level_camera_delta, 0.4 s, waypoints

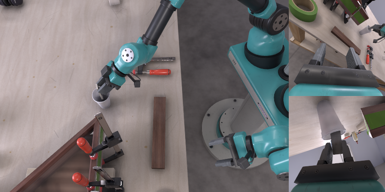R -217 890 499, -69 64 -34, 27 -20 -94, 28. L 188 872 229, -87 49 -3, -26 -41 87, 59. Camera 1923, -5 89 46, 100 6 0

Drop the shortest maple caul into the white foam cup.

R500507500500500500512 L500500500
